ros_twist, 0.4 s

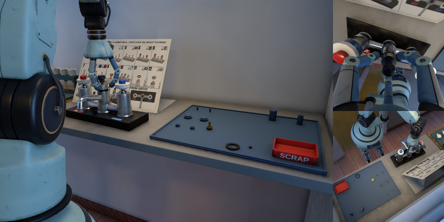R 357 192 128, -1 0 -100, -25 -97 0, 46, tips 0 -31 146, 27 15 146, -26 16 146. Base. Camera -257 -404 308, 83 46 -32, 48 -88 -2

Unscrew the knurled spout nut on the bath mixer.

twist: {linear: {x: 0.000, y: 0.000, z: 0.000}, angular: {x: 0.00, y: 0.00, z: -1.24}}
gripper: {position: 0.047}
thumb: {thumb_x: 0.000, thumb_y: 0.000, thumb_z: 0.000}
index: {index_x: 0.000, index_y: 0.000, index_z: 0.000}
middle: {middle_x: 0.000, middle_y: 0.000, middle_z: 0.000}
cmd_vel: {linear: {x: 0.000, y: 0.000}, angular: {z: 0.000}}
